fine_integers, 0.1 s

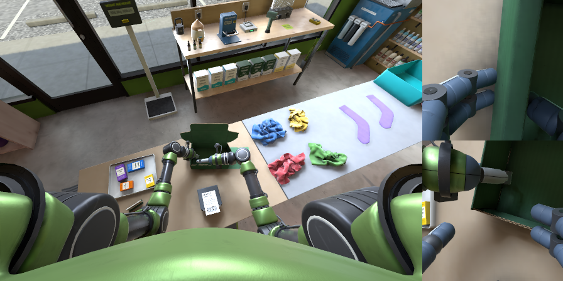R 413 35 949, 25 60 -76, 32 -79 -52, 73, tips 0 -46 145, 12 44 147, -12 45 146. L 483 138 820, 19 -1 -98, 1 -100 1, 6, tips 0 19 144, 12 -4 145, -12 -4 145. Base. Head 0 60. Camera 98 0 1735, 50 0 -87, 0 -100 0
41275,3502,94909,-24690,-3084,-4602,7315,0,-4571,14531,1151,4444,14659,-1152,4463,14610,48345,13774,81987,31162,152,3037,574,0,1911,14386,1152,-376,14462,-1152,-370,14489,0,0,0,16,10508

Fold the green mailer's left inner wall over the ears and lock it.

39862,5895,94428,-25474,-4228,-5599,7295,0,-4574,14526,1152,4499,14640,-1152,4485,14605,48246,13778,81730,31174,160,3009,0,0,1577,14300,1151,-66,14338,-1151,-33,14395,3,-3,1,12,10507
